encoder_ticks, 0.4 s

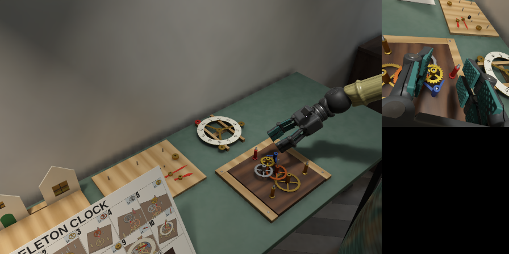R joints 100 73 44 106 -12 -32 72, 650 -335 122, 26 81 -52, 95 -30 0, 49. Torso joints 827. Base. Camera 80 381 918, 65 -41 -64, -56 -83 -3
3182,2876,2554,3252,1913,1689,2871,49,827,0,0,2048

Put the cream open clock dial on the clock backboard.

3329,2793,2419,3273,1830,1820,3087,20,827,0,0,2048
